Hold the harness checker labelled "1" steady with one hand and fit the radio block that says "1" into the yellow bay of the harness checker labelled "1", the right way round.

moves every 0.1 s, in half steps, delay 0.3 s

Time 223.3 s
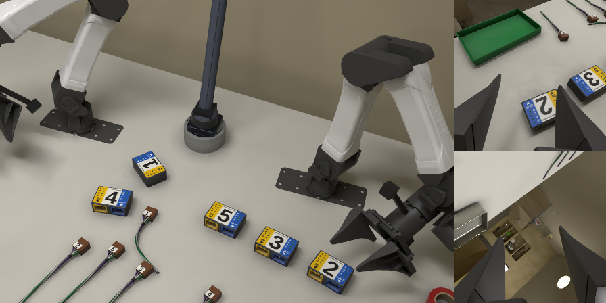C544 R388701458513538409587452492075 L558703398425546453459523588075

hold
R508498494507498501500 L489500505500506496500
R518496483517496503500 L472502511498518492500
R538496472530490504500 L449506524498534486500
R558498464542482505500 L429508533496548478500
R580500463551474510500 L414510542496558471500
R598502468555464514500 L402512550492566468500
R612504479556458520500 L394514551491570467500
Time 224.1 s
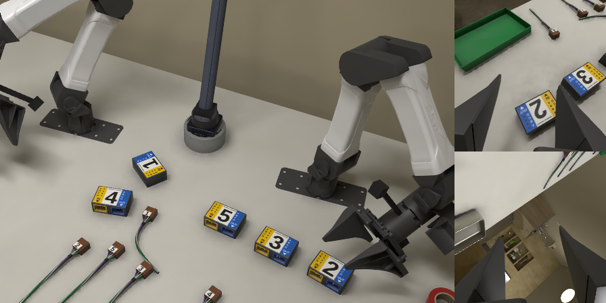C544 R394701454518552417588454490075 L550704402421551465476526594075

R620508493556452525500 L391516550489572466500
R627512512549450530500 L390514549484572466500
R629516531540448534500 L388512549482572466500
R627520551528450536500 L387510552480572467500
R618524569517452536500 L387512552480572465467
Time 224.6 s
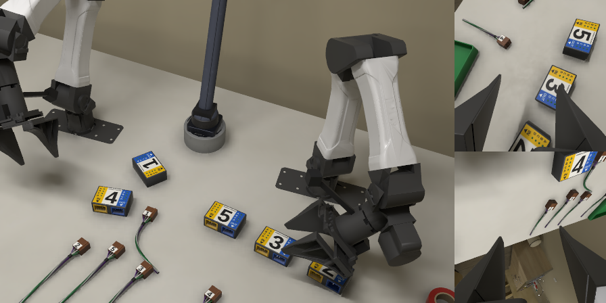C544 R418702450529583452595469505075 L528707412428569502532531589075

R606528581504458531500 L390514553478572466500
R596532594493460528500 L390516553478572466500
R584534600485466520500 L390518553476572467500
R571534597481472511500 L392518552474572468500
R556534587482478504500 L392518552472572469500
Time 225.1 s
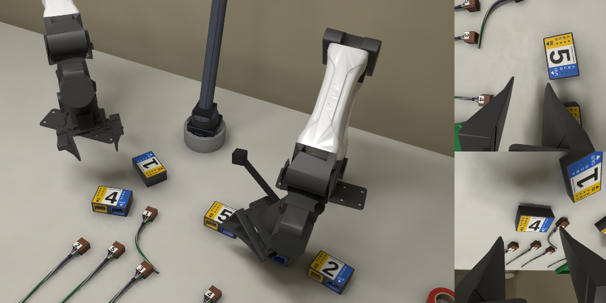C544 R444708464521593470593491536075 L504710423455586523580528553042

R541534574484484499500 L393518550471572470500
R530530555488488497500 L397522548470570474500
R521526536492492497500 L405526546472566478500
R513520518 L418530542476558480500
R506512508497498499500 L431530532480550485500
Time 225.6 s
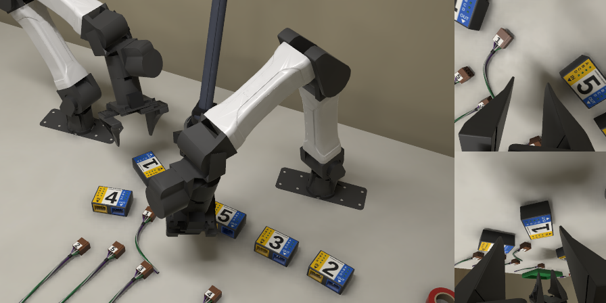C544 R456715482524590462585500553075 L479714434489598517599512494042

L450530521486538489500
L468528512490528493500
L483522506494518496500
hold
hold
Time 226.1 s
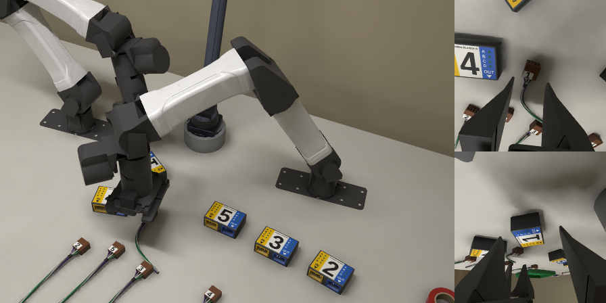C544 R458717484525589461584500554075 L467720439501600505593501463042

hold
R496514491 L504520485498506501500
R495526480499498498500 L512538473496512502500
R496536473 L513548476496512500500
R500540471498498496500 L512544483497508499500
R503538474496498495500 L505532491
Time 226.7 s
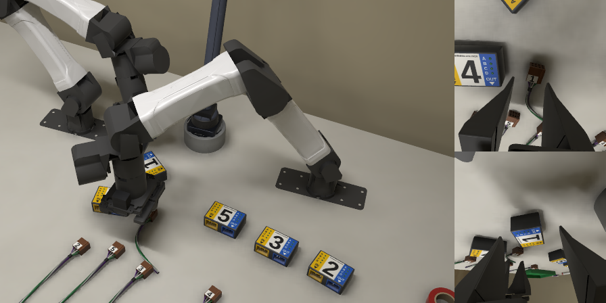C544 R457719483525589461584500554075 L467723438501600504591501458042

R504536480495500498500 L502524495
R505528487
R502520490497500499500
R501512493
R498508496498500501500
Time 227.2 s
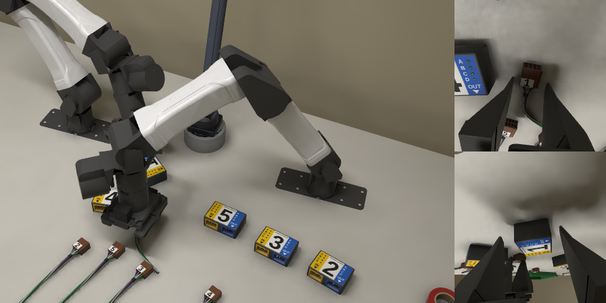C544 R458726478527587459584499554075 L467729436500600503589501455042

hold
R499502498500500500460
R500502500500500500460
R498504501501500502460
R498504501501500502460
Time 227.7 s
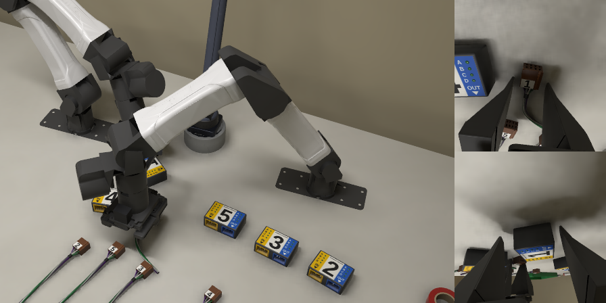C544 R458727477528587458584499554075 L467729436500600503589501455042

R498504501501500502490
R498504501501500502490
R498504501500500500490
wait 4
L503508501502500499500
L502506504504498498500
L502506504504498498500
hold
hold
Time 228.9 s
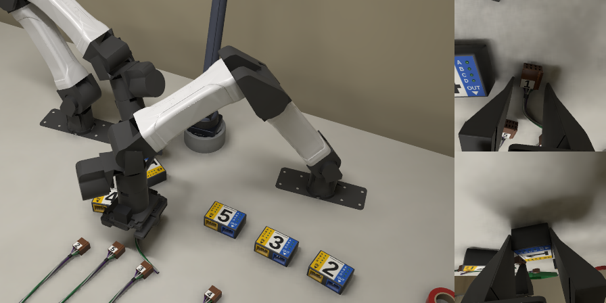C544 R458727477528587458584499554050 L467729436500600503590501455042

L500504500502498499460
L500504500502498499460
L500504500502500499464
hold
R500502500501498502500 L500500500
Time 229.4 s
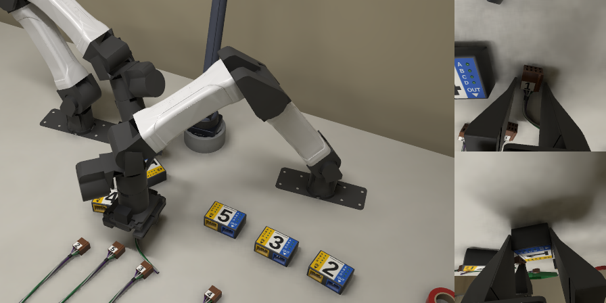C544 R458727477528587458584499554050 L467729436500600504590502456023

R503502497500492500500 L501480497499500503500
R508500490499482498500 L501460493500500504500
R511498482499472498500 L508442494498500510500
R511498477498466496500 L519430493497500512500
R509498476498462496500 L532430494495500522500
R508496479497460497500 L542438491494500529500
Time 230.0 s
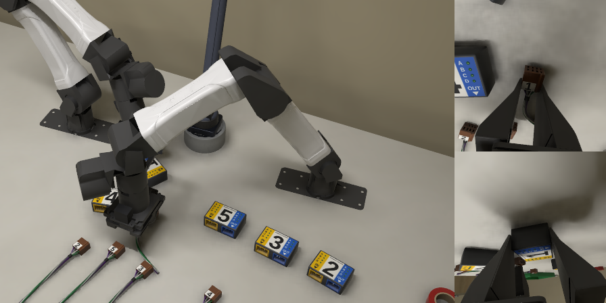C544 R459727476530586460580499560050 L468726436500600504590502456022

R504496480497460497500 L545452492492500530500
R501496482497460497500 L539462493494500525500
R497496484497460497500 L525476497496502515500
R497496488497460497500
R493496490497460499500
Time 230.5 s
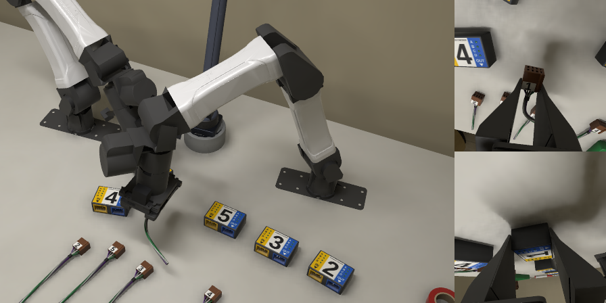C544 R460727472542586471558499582050 L475713434480598499588517456022

R493496490497460499500
R493496490498460496500
R491496491498460496500
R491496491497460497500
R492496493497460497500
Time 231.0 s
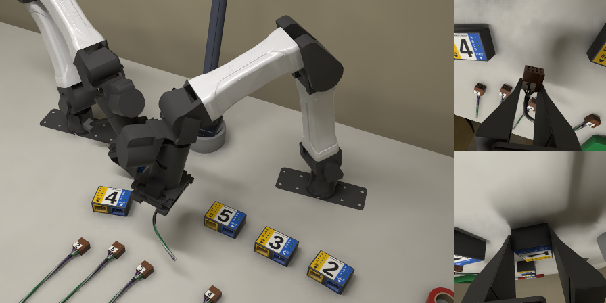C544 R458727471549585483534499594050 L477712434478598498587519455022

R490496493497460497500
R491496495497460497500
R491496495497460497500
R491496495498462496500
R493498494498468496500
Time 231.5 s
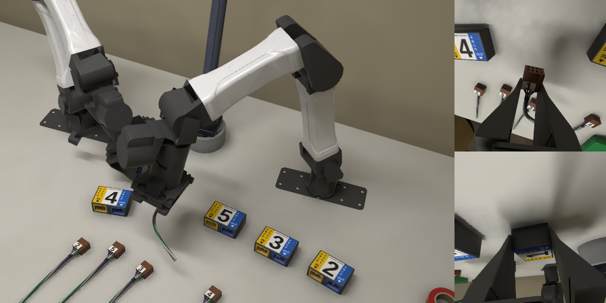C544 R456727470553585498505500600050 L477712434478598498587519455022

R496498495498474496500
hold
hold
hold
R500498496500498500514 L502482508500512504500
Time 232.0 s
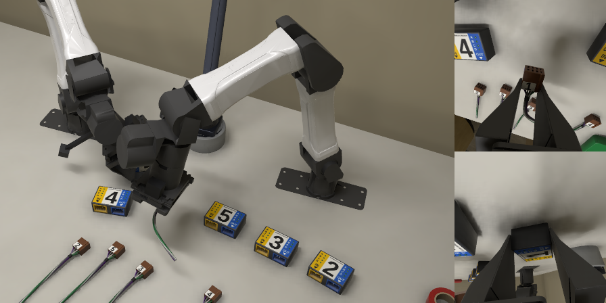C544 R454727469554584510480501598050 L477712434478598498587519455022

R501498497499498498500 L502468514499526507500
R500500500501500493500 L507454519495542509500
R500502504504500485500 L509446524493556510500
R498502505506498475500 L512440532492568510500
R501502506507498468500 L513438538490576511500
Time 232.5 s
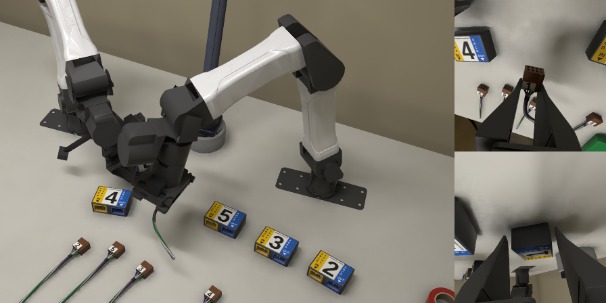C544 R454727469555583511479501598064 L478708436476597500581520444022

R502500504508498465500 L513438542489580510500
R502500504508498465500 L512438545487582510500
R502498504506498471500 L512440550485582509500
R502498504505498478500 L510442555482582508500
R503498501503500483500 L507446563482580508500
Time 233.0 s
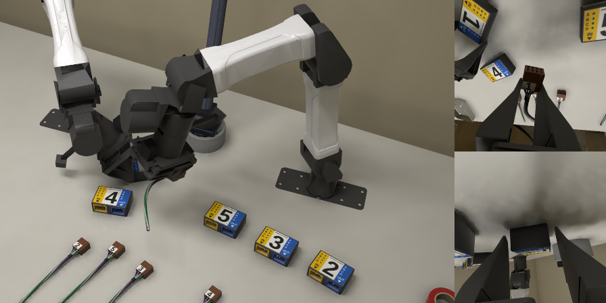C544 R454727470569571515478501597064 L480697442472596507543519412022

R502498499 L502450572482580508500
R501498497501500493500 L497464583483580506500
R500500500501500497460 L487480592482582504500
R500500500501500497460 L475504599482582504500
R500498500500500500460 L464528603481580502500
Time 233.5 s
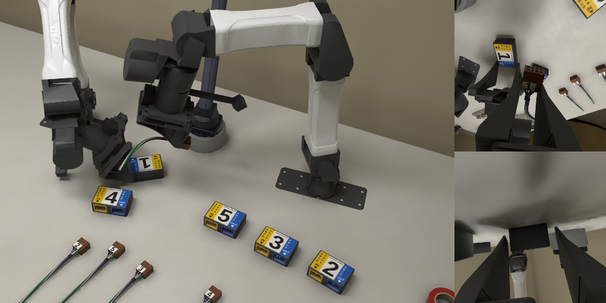C544 R454726470578560517477502597064 L482686457474596513478507403022

R499500498500500500490 L454556605481580498500
R499500498500500500490 L445578600480578496500
R500500500500500500490 L439598588479576492500
L437610573479572488500
L443614557479564483500
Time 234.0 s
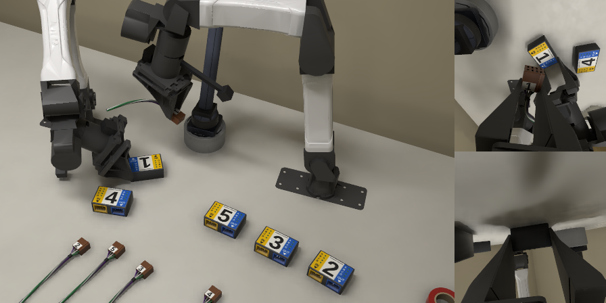C544 R454726470578560517477502597050 L475692477480597513431496428022

L454610543482554480500
L462596528484542481500
L469582519490534483500
L476562505492524488500
L482544495
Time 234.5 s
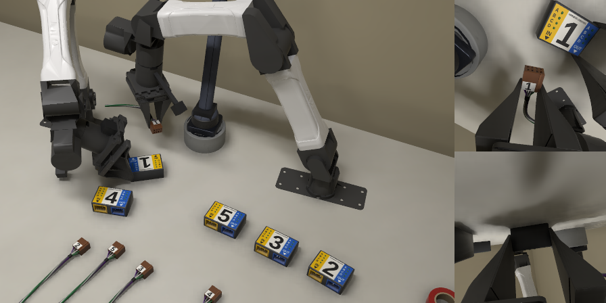C544 R454726470578560517477502597050 L463715490496600505405498469022

L491526495497508495500
L495514498499504498500
hold
hold
L506504484500500500500
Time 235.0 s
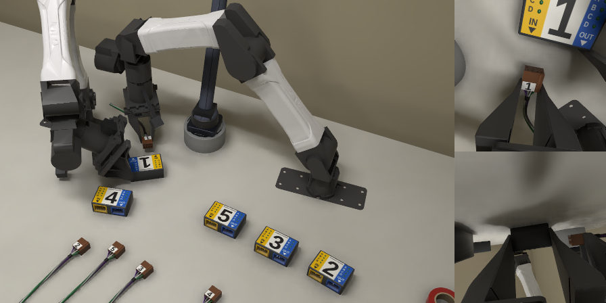C544 R454726470578560517477502597050 L460725491504600501402504482022

L514504474503502501500
L519506465
L517504466
L512500473
L509498481
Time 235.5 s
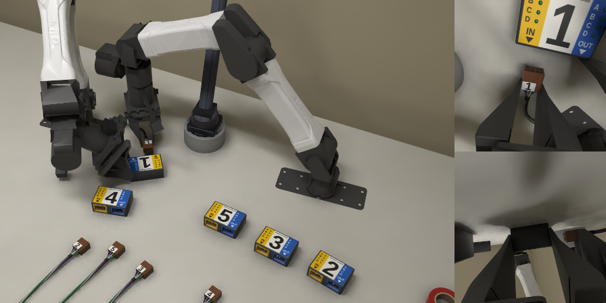C544 R454726470578560517477502597050 L461726487504600502402504483022

hold
L504496494503500501500
L501496497
hold
L499496498
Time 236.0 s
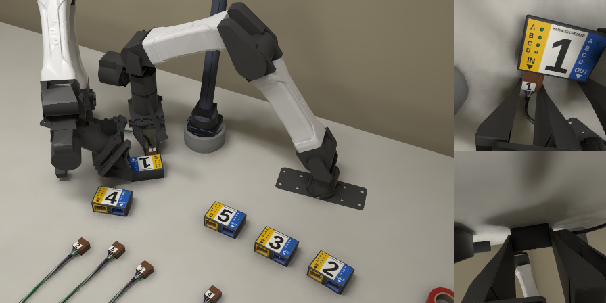C544 R454726470578560517477502597050 L463727484503600502402504483022

L501496497
L503498497502502499500
L502498495
L501496493
L498494492
L498492492499500503500
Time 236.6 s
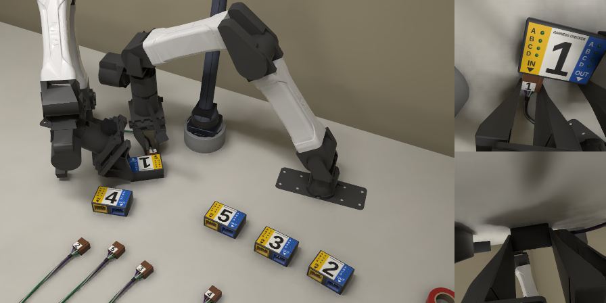C544 R454726470578560517477502597050 L464727483504600503401504483022

L502492495
L508496498501500502500
L507502492499500498500
L506508484497498497500
L504506485
L505504487496500495500
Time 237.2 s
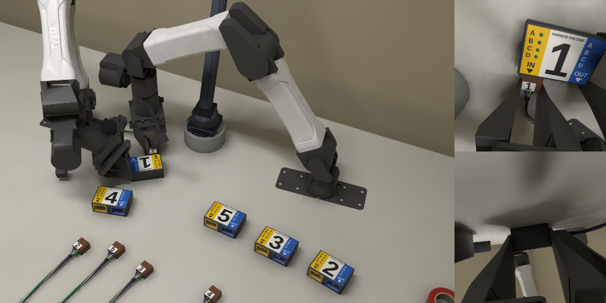C544 R454726470578560517477502597050 L464727483503600503401503484022

L509498487
L513494490
L513494490496498495500
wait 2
R490506527511498506500 L518496463486498493500
R483512554525498511500 L528496436477496489500
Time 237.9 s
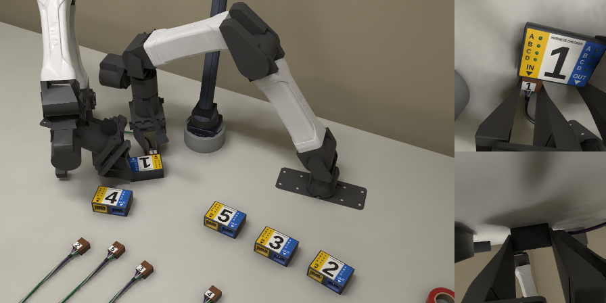C544 R454726470578560518477501597050 L464727482504600502401504484022

R477514574534496515500 L536494421471494485500
R471516595543498517500 L547488406465494481500
R466512617554496521500 L555484391459492477500
R465508633563496522500 L564480380454490473500
R500500500500500500500 L500500500500500500500
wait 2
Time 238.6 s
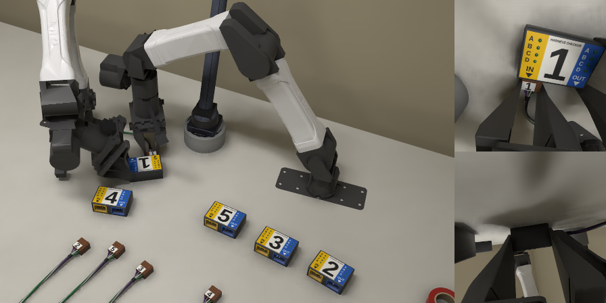C544 R453727471578560518478500597050 L464727480503600500401503484022

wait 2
R497504508503498503500 L506498489497500497500
R489514518509496509500 L518496458488498492500
R480524533515496517500 L532492426478496486500
R467532553523494525500 L543488398468494479500
R455538578532490531500 L557482376457492474500
R441544606544488539500 L569474358446490470500
R433546632554486545500 L582466343439488464500
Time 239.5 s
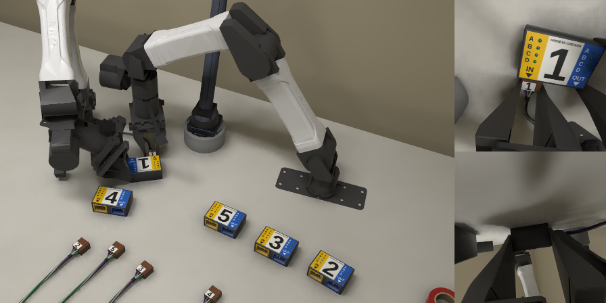C544 R453727469578561516479501598050 L464727479504600500401504486022

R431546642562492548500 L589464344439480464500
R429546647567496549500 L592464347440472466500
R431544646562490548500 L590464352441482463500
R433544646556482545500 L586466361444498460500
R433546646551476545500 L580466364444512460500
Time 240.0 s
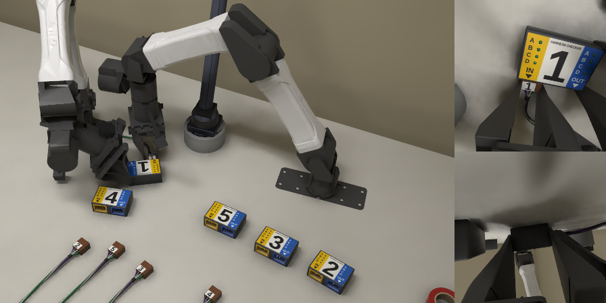C544 R453727468578561514480502598050 L464727475503600497402503481022

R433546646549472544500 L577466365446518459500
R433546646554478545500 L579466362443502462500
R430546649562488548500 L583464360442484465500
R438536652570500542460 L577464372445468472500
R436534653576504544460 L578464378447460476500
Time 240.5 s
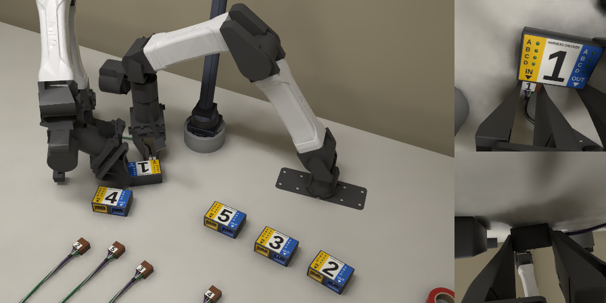C544 R452728467575564515475507597057 L466727473507600494401506490022

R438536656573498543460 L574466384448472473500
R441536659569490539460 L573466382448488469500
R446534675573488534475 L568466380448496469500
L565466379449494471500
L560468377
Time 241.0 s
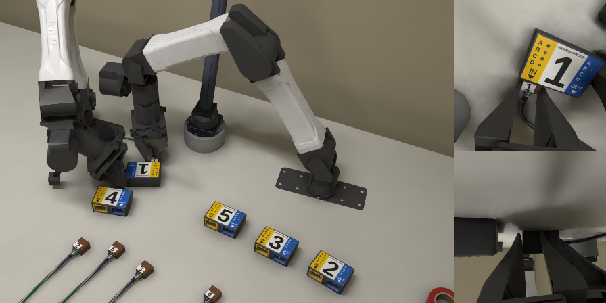C544 R451729464574567511476510597022 L466727473507600494401506487023

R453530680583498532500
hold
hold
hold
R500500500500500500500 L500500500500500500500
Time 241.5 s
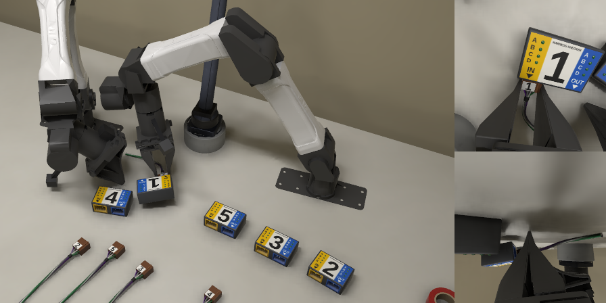C544 R450729464572569511473513595000 L473724460519595477403515483022

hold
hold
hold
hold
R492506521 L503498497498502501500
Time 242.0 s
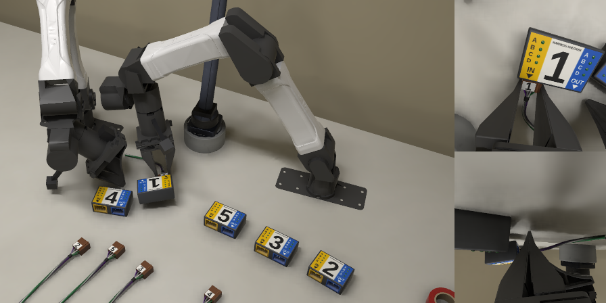C544 R451728460574567508473519594000 L473724460518596478403515483022

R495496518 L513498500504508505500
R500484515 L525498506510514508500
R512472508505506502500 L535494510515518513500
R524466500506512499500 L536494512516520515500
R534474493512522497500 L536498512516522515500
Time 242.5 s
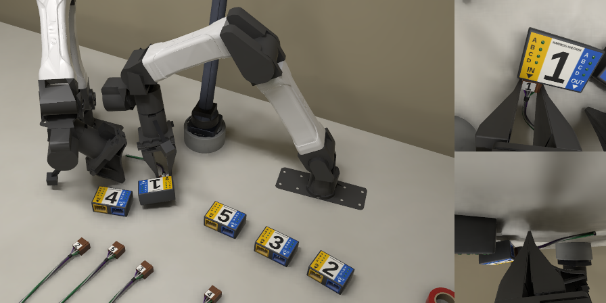C544 R451727464573568511473513595000 L475725461516597480402514487022

R542486491517528494540 L535502510515520513500
R546498485519532493500 L530506508511518510500
R548506484520532495540 L524506509509514509500
R551512485518528496540 L516508506505510506500
R551518487514522496540 L510506502504506505500
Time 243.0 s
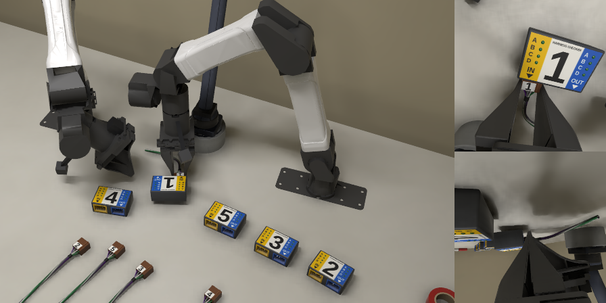C544 R458723463576565506488505599000 L483726463505599491400505502022

R543522493510514498540 L503504501
R532522498506508499524
R522520501
R516516501
R510512502
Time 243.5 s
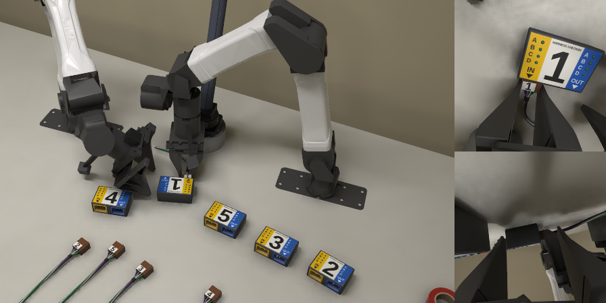C544 R468726460578563500504495600073 L485728464503600494400503507022

hold
R505502502
hold
R507500501499498498500
R516492492493494494500
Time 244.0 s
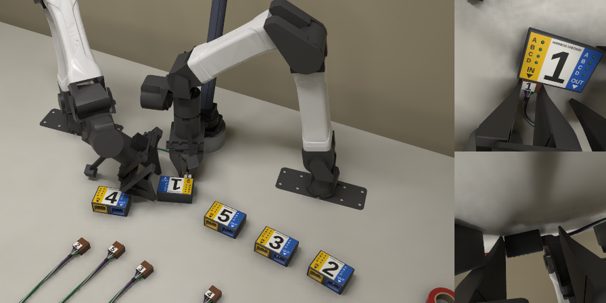C544 R470728460577563499505496600073 L485728464503600494400503507022

R528486485489492490500
R533484480
R535484480
R526488486495498494500
R517494494
R512496497
hold
